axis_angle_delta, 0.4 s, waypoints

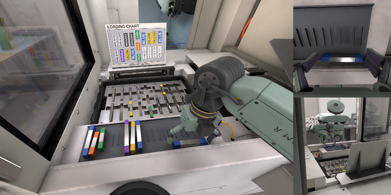R 423 -180 174, 1 0 -100, -3 -100 0, 120. Base. Head -8 41. Camera 239 -11 542, 75 -10 -66, -14 -99 0

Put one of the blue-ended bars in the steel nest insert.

gripper: 7.9
base: 0.0 0.0 0.0
